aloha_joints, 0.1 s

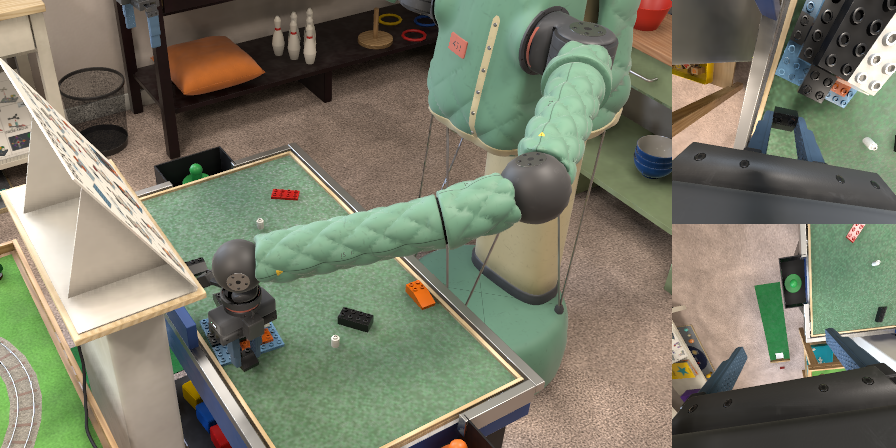R joints 104 59 -86 97 -81 105 -140, 774 -411 370, 0 0 -100, 0 100 0, 110. L joints 94 36 -107 70 98 -77 123, 971 301 72, 0 0 -100, -100 -2 0, 30. Torso joints 559. Base. Camera 1488 1254 1198, -48 -63 -61, -80 60 1
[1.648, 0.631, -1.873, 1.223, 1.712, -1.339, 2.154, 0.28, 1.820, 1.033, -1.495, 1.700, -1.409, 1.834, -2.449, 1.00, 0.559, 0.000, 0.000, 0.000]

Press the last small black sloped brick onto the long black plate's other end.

[1.670, 0.630, -1.862, 1.261, 1.713, -1.365, 2.131, 0.01, 1.818, 1.034, -1.495, 1.701, -1.410, 1.832, -2.449, 1.00, 0.561, 0.000, 0.000, 0.000]
